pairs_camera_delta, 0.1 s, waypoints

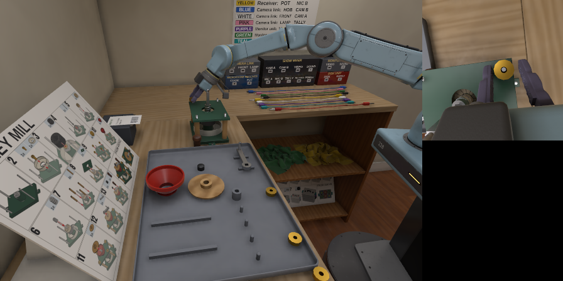R -66 -162 932, -61 73 30, -19 -50 84, 36. Camera 451, 0 -86 -50

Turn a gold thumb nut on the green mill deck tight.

position x=+2 y=-1 z=+1 rotation rx=-0.5 ry=-7.5 rz=-4.1 grip=-12
